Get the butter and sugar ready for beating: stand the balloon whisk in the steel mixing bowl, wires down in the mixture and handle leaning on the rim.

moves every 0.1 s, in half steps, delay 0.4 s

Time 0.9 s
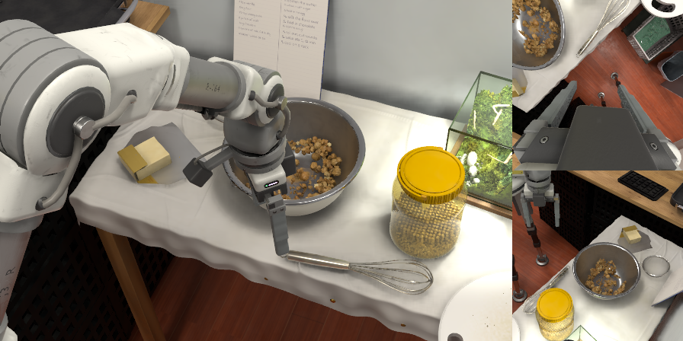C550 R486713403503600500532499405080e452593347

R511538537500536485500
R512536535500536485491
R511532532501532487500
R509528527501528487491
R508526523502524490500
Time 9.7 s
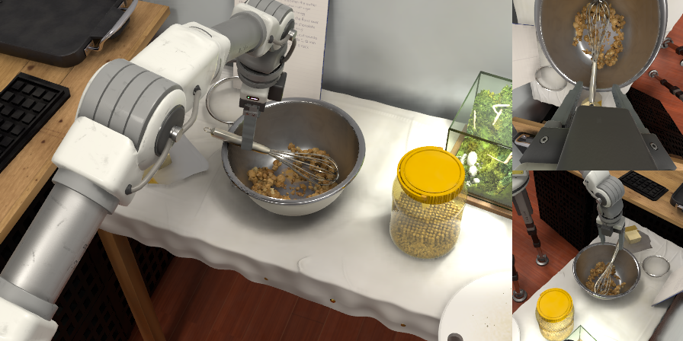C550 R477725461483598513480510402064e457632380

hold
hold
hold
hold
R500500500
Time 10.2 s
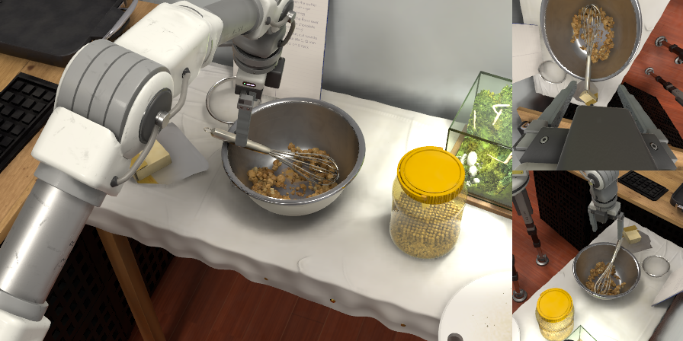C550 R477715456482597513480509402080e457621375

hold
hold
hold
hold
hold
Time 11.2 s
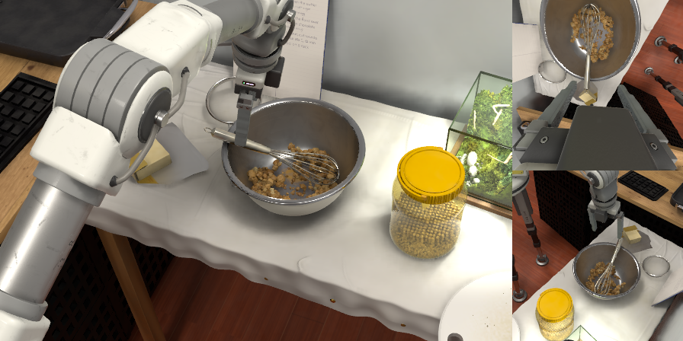C550 R477714455482597513480509402080e457620374

hold
hold
hold
hold
hold
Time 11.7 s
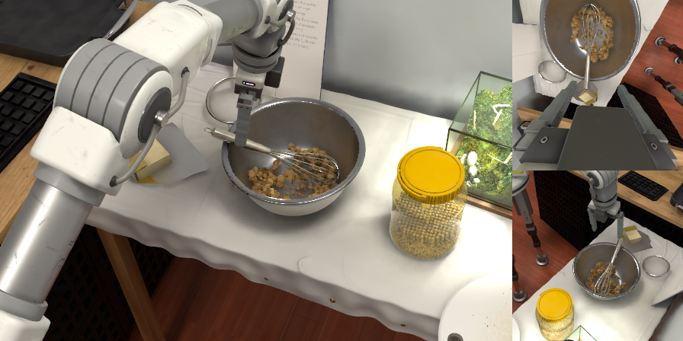C550 R477714455482597513480509402080e457620374

hold
hold
hold
hold
hold
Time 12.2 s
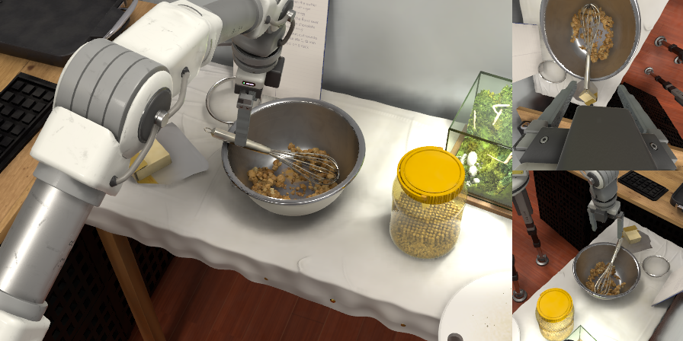C550 R477714455482597513480509402080e457620374

done
